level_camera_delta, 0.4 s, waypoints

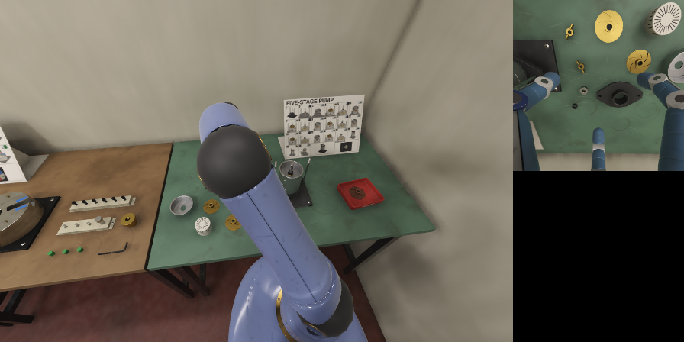R -83 560 477, 0 100 0, -93 0 37, 108, tips 0 -62 147, 53 31 147, -53 31 147. Base. Head -9 49. Camera 1616, 0 75 66, 100 0 0

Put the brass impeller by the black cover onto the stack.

R384620476500500501501t500499500i500500500m500500500
